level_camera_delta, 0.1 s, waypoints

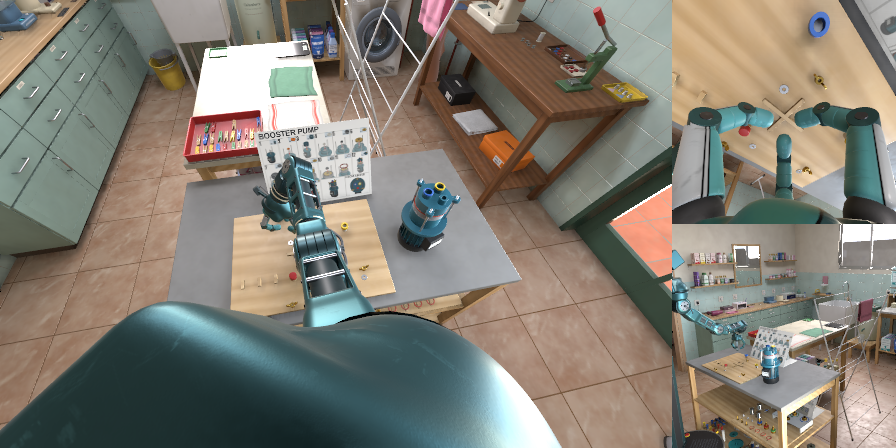R -168 720 454, 0 100 0, 92 0 40, 28, tips 0 -22 137, 19 11 136, -19 11 137. Base. Head 34 57. Camera 849, 0 84 54, 100 0 0

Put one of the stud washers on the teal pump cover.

R500533500500500499501t500500500i500500501m500500500 B500500500 E499500
